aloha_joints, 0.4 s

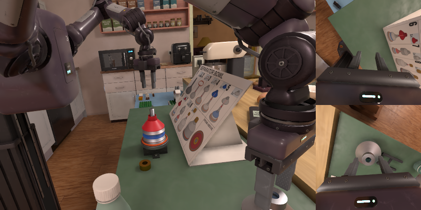R joints -47 130 20 80 -60 32 1, 511 -480 938, 0 0 -100, -93 -36 0, 56. L joints 134 33 -124 118 -66 28 41, 420 132 1002, 0 0 -100, 77 -64 0, 40. Torso joints 698. Base. Camera 291 -671 1179, 19 93 -32, 97 -22 -7
[2.334, 0.569, -2.162, 2.065, -1.153, 0.482, 0.717, 0.36, -0.814, 2.277, 0.346, 1.391, -1.055, 0.557, 0.016, 0.51, 0.698, 0.000, 0.000, 0.000]

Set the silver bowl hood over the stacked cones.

[2.334, 0.570, -2.162, 2.066, -1.153, 0.482, 0.717, 0.36, -0.823, 2.269, 0.349, 1.399, -1.041, 0.542, 0.025, 0.51, 0.698, 0.000, 0.000, 0.000]
